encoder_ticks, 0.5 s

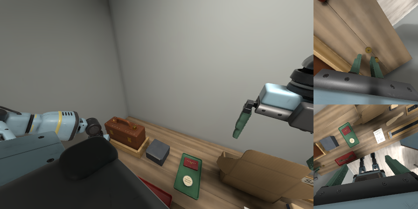R joints 126 20 -81 98 -63 103 -96, 360 -44 469, 0 0 -100, 0 -100 0, 110. L joints 79 105 -105 114 80 -56 -121, 205 563 79, 0 0 -100, -75 67 0, 26. Torso joints 509. Base. Camera 95 56 658, 67 53 -51, 62 -78 0
3477,2272,1123,3167,1336,3215,952,110,2949,3245,849,3340,2959,1412,670,26,509,0,0,2048

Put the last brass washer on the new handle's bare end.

3477,2272,1123,3167,1336,3215,952,110,2954,3233,786,3315,2939,1471,667,26,509,0,0,2048
